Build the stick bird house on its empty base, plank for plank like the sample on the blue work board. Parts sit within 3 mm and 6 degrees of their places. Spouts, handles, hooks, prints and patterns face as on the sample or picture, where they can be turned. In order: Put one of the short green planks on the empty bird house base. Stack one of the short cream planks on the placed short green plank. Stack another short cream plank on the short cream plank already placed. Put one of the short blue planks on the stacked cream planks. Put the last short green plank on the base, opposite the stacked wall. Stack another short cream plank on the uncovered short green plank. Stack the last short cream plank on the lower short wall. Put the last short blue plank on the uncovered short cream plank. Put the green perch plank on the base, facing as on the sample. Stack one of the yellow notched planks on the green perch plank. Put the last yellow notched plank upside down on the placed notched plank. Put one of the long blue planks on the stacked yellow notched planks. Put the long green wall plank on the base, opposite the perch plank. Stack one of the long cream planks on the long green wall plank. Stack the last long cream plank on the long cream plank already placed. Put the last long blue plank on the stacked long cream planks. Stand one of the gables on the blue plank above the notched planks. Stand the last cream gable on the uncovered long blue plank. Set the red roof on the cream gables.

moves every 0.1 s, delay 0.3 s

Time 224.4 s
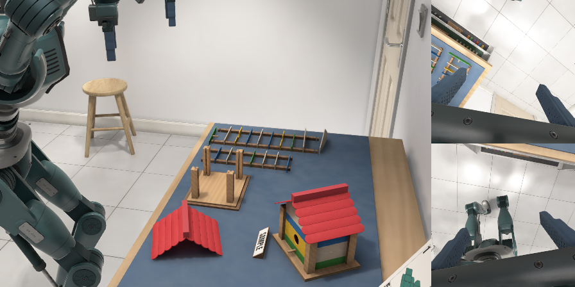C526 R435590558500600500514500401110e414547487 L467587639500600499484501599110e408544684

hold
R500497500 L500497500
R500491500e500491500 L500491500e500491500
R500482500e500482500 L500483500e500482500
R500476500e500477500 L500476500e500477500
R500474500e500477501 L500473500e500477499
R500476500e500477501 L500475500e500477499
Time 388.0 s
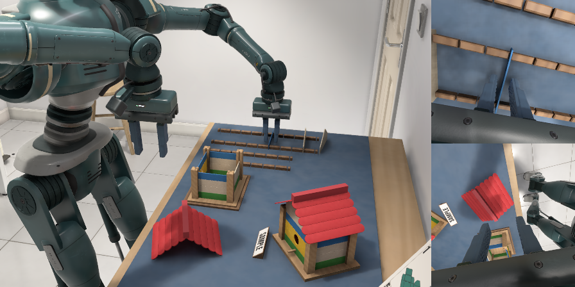C526 R468614464502600509403500525041e405545419 L543668589500600500403500524020e501586645

hold
hold
L500499500
L500494500
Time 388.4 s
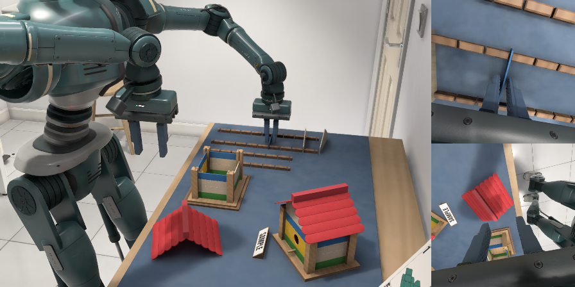C526 R468614464502600509403500525041e405545419 L543668589500600500403500524003e501586645

L500487500
L500479500
L500472500
L500466500
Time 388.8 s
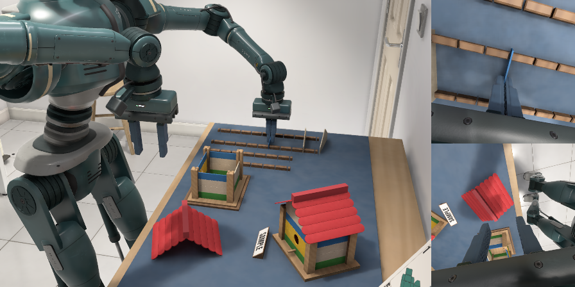C526 R468614464502600509403500525041e405545419 L543667589500600500403500524001e501585645

L499463498
L496461490
L491463479e507489494
L486475466
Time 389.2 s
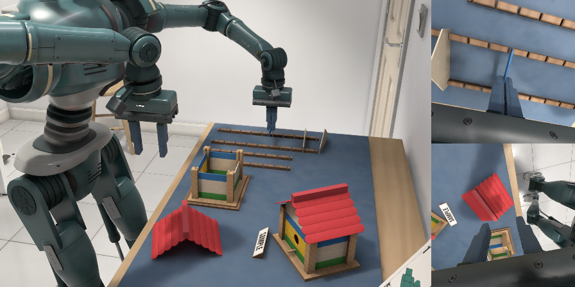C526 R468614464502600509403500525041e405545419 L543654589500600500403500524001e500582647

L482488457
L481496453
L481499452
L480501452
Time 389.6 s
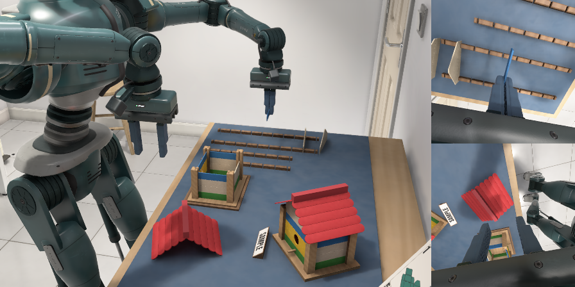C526 R468614464502600509403500525041e405545419 L538641578500600500403500524001e504579642

L480501452
L480500451e518502462
L480500452e516501460
L480500452
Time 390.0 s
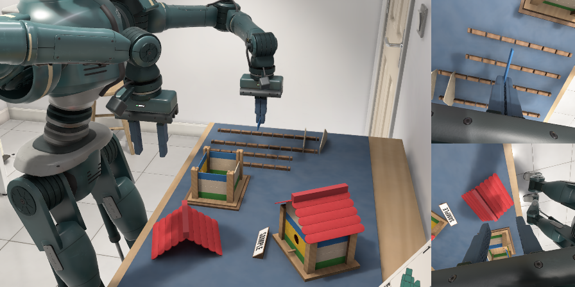C526 R468614464502600509403500525041e405545419 L529641557500600501403500524001e513582627

L480500452
L480500452
L481501455
L485503463499500501500
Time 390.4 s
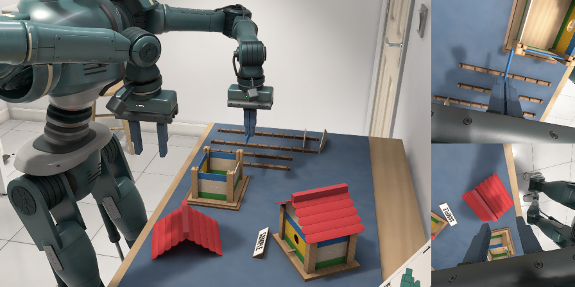C526 R468614464502600509403500525041e405545419 L520641537500600501403500524001e519583608

L489506472
L494509485
L498510495
L500506499
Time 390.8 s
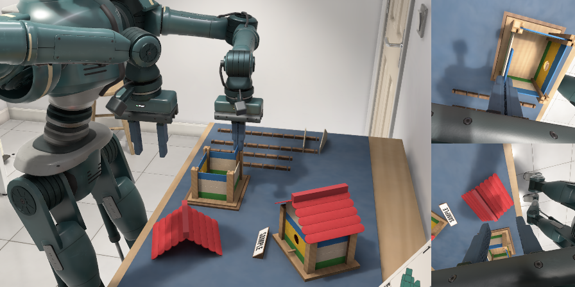C526 R468614464502600509403500525041e405545419 L513642519499600500403499524001e520585592

L500502500
hold
hold
L500502500
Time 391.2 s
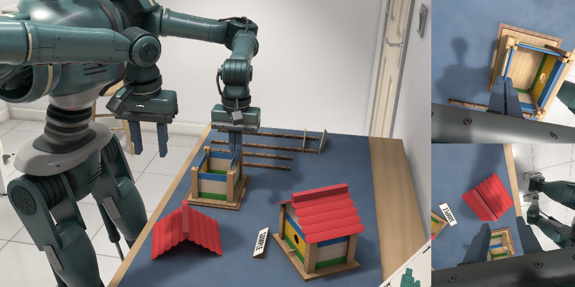C526 R468614464502600509403500525041e405545419 L512645516499600500403499524001e519586591

L500505500501500499500
L500507500
L500508500
L500512500
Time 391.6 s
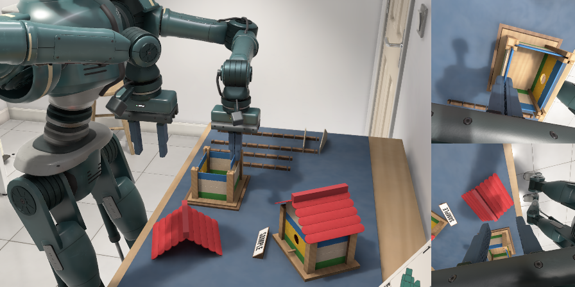C526 R468614464502600509403500525041e405545419 L512646517499600500403499524001e519586591

L500515500
L501513500
L500509500
L500504500
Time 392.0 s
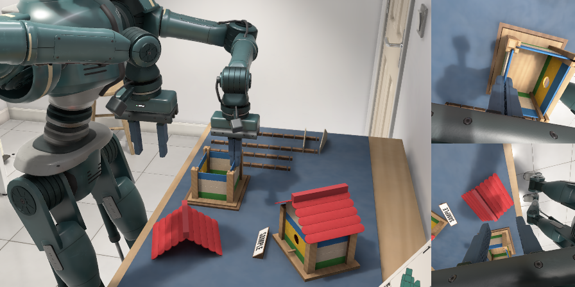C526 R468614464502600509403500525041e405545419 L512651517500600501403500524001e519589590

hold
hold
L500500500500500500515
hold
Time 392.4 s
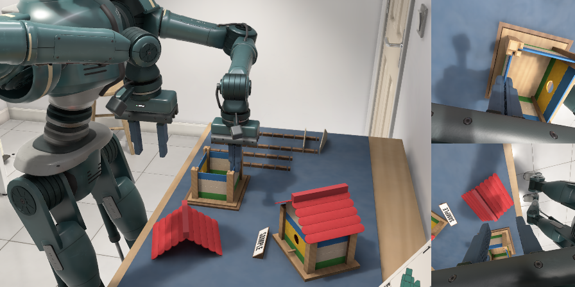C526 R468614464502600509403500525041e405545419 L512653517500600501403500524001e519590590

hold
hold
L500499500
L500492500
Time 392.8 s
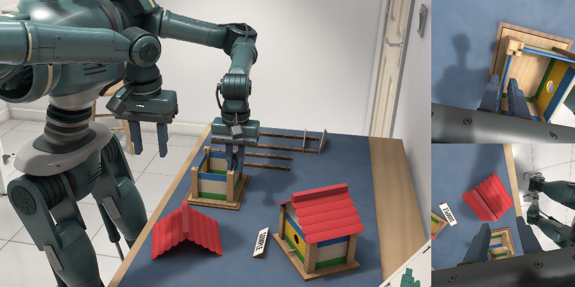C526 R468614464502600509403500525041e405545419 L512653517500600501403500524016e519590590

L501483501500500500511
L505473506
L511470513
L521479525
L531493535
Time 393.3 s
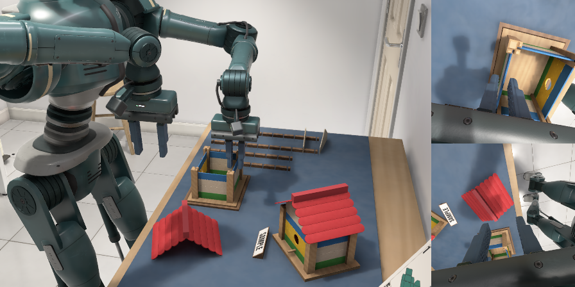C526 R468614464502600509403500525041e405545419 L512648517500600501403499524022e519587591

L535502541
L535504541
L535504541
L535503540
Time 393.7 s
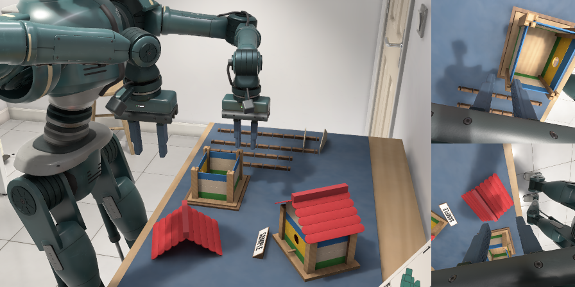C526 R468614464502600509403500525041e405545419 L523641529500600501403500524027e519583605

L535503540
L535503541e492496525
L535504541e492496522
L536503541e493497518
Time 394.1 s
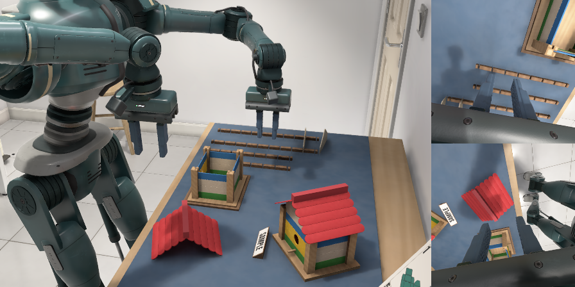C526 R468614464502600509403500525041e405545419 L538643546500600501403499524027e516583618

L535503541e493498516
L535504540e495500511
L533508537e497501506
L528512533
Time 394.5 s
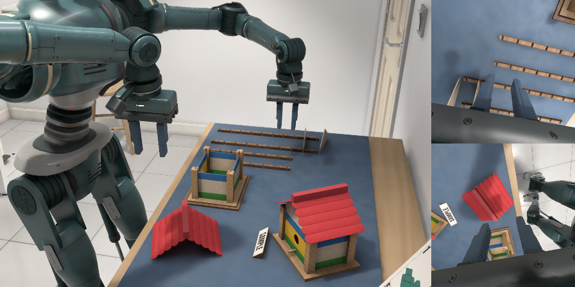C526 R468614464502600509403500525041e405545419 L553644563499600501403499524027e513581627

L517515521
L507516508
L502511501
L500504499
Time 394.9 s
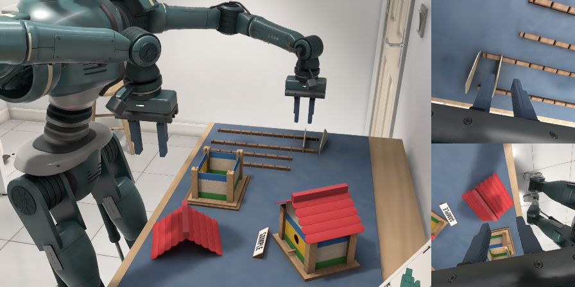C526 R468614464502600509403500525041e405545419 L566648578500600500403499524027e512583628

hold
L499500500499500500500
L500500500
hold
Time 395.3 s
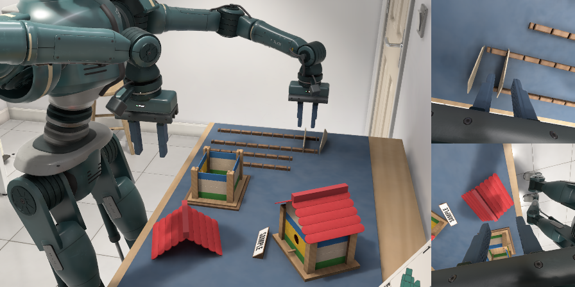C526 R468614464502600509403500525041e405545419 L567652579500600501403500524027e512584628

L500501500500500500493
L501504504
L501508508
L501511508
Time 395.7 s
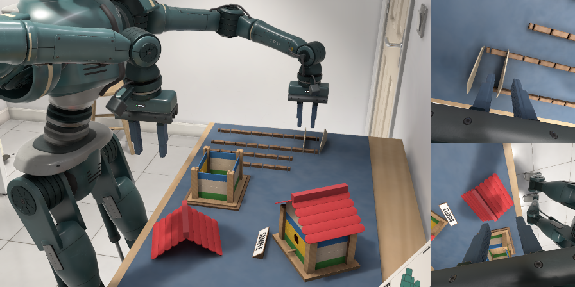C526 R468614464502600509403500525041e405545419 L567652579500600500403500524026e512584628

L501514504
L500515501
L500515500
L500512500
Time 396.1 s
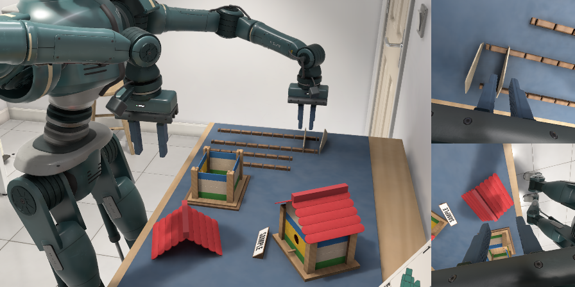C526 R468614464502600509403500525041e405545419 L568656582500600500403500524020e512585629

L500509500
L500505500
hold
hold
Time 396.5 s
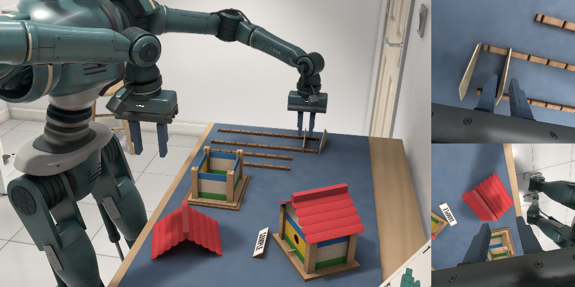C526 R468614464502600509403500525041e405545419 L568661582500600500403500524020e512587628

L500500500500500500480
hold
hold
hold
hold
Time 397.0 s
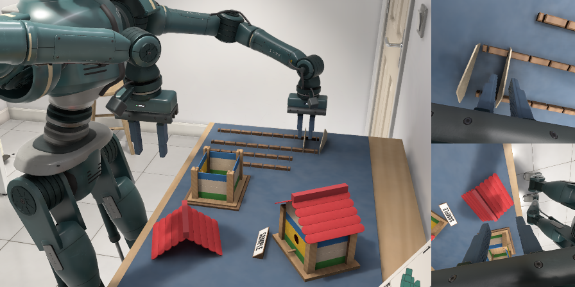C526 R468614464502600509403500525041e405545419 L568662582500600500403500524015e512588628

hold
L500496500
L500491500
L500483500
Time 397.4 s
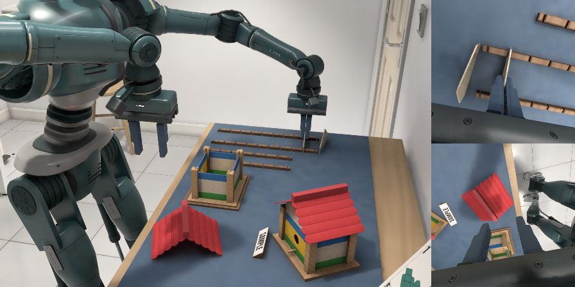C526 R468614464502600509403500525041e405545419 L568662582500600500403500524001e512588628

L500477500
L500470500
L500466500
L496462496
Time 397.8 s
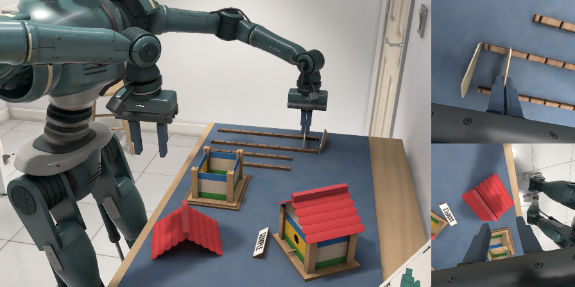C526 R468614464502600509403500525041e405545419 L568656582500600500403500524001e512585629

L488460491501500500500
L479466484
L469480476
L463492470
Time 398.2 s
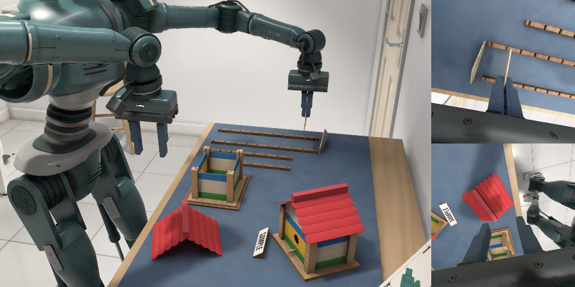C526 R468614464502600509403500525041e405545419 L565640580500600500403500524001e511580631

L461498468e502497497
L460500467
L460500468
L460501468
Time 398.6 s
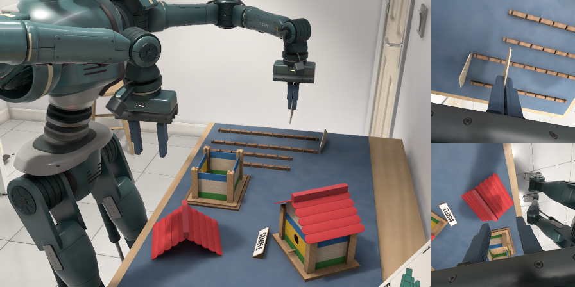C526 R468614464502600509403500525041e405545419 L550634568500600501403500524001e511578632

L460501468
L460500468
L461500468
L460500468
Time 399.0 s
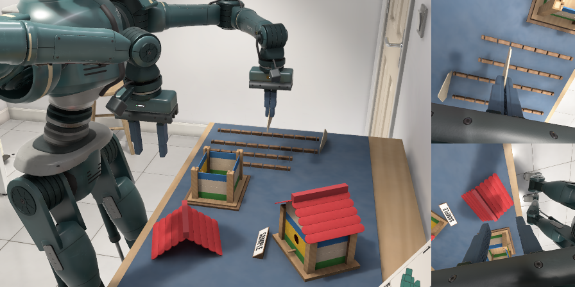C526 R468614464502600509403500525041e405545419 L533634555500600501403500524001e514578626

L460500468e509501471
L461500468e509501467
L460501468499501501500e508500465
L460501468
